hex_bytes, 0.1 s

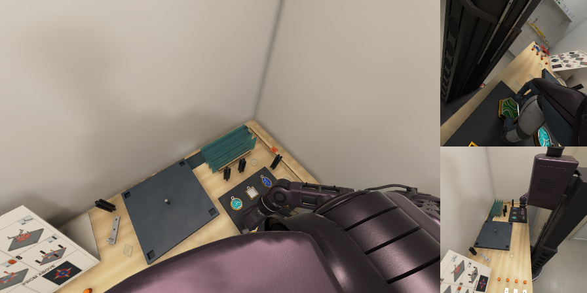R 112 681 91, 0 100 0, -81 0 -58, 22, tips 13 15 91, 14 62 92, 5 38 53, -9 36 48, -19 35 44. Base. Camera 1554, 0 85 53, 100 0 0

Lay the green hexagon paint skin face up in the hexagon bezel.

800800800800800800B3D8008008008008008008007F38218067FA80D7FE7F9810800800800
